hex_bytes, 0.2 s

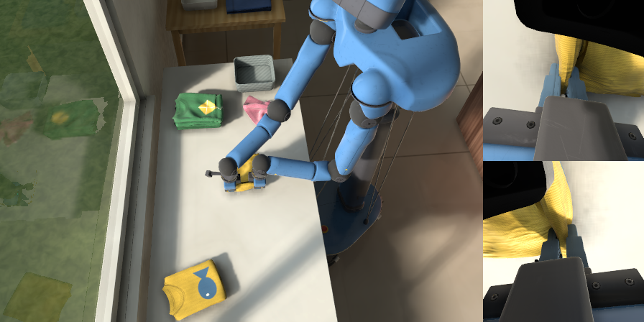R -125 1655 989, -1 99 16, 5 16 -99, 12. L -7 1656 1000, -8 98 16, -5 -16 99, 12. Base. Camera 1676, -4 83 56, 100 5 0

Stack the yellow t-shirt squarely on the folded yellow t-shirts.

8067D78048148097FCEDE80182F8068087F27FDEDF800800800
